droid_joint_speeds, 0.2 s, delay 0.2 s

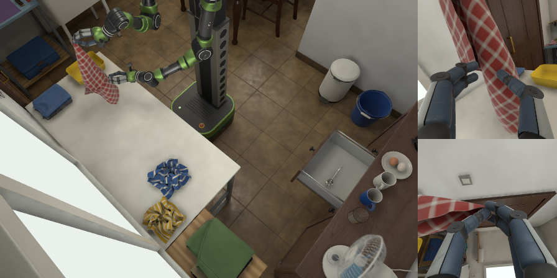R joints -26 12 127 -41 -100 34, 609 -174 816, 87 -50 3, -3 2 100, 0, tips 0 -2 145, 12 4 147, -12 3 146. L joints -29 3 70 94 -42 -41, 554 -146 502, 80 -58 15, -47 -76 -44, 32, tips 0 25 145, 12 -24 146, -12 -24 146. Torso joints 843. Base. Camera 883 993 1827, -29 -31 -91, -68 73 -3

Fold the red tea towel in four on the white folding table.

[0.00, 0.00, 0.00, 0.00, 0.00, 0.00, 1.00, 0.000, 0.000, 0.000, 0.000, 0.000, 0.000, 0.000, 0.000, 0.000, 0.22, 0.20, -0.27, -0.08, -0.45, -0.17, 0.76, 0.000, 0.000, 0.000, 0.000, 0.000, 0.000, 0.000, 0.000, 0.000, 0.000, 0.000, 0.000, 0.00]
